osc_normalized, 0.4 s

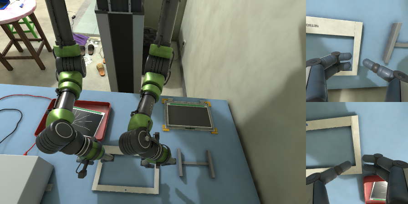R 586 -102 55, 0 2 -100, -16 -99 -2, 22, tips 0 -20 129, 12 19 130, -12 19 131. L 619 134 54, 2 9 -100, 16 98 9, 23, tips 0 21 130, 12 -19 130, -12 -19 131. Base. Camera 783 37 712, -58 14 -80, 11 99 9

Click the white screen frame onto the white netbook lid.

[0.009, -0.009, -0.213, -0.006, -0.012, 0.000, 0.64, 0.000, 0.000, 0.000, 0.000, 0.000, 0.000, 0.000, 0.000, 0.000, 0.000, -0.002, -0.212, 0.000, 0.000, 0.000, 0.64, 0.000, 0.000, 0.000, 0.000, 0.000, 0.000, 0.000, 0.000, 0.000, 0.000, 0.000, 0.000]
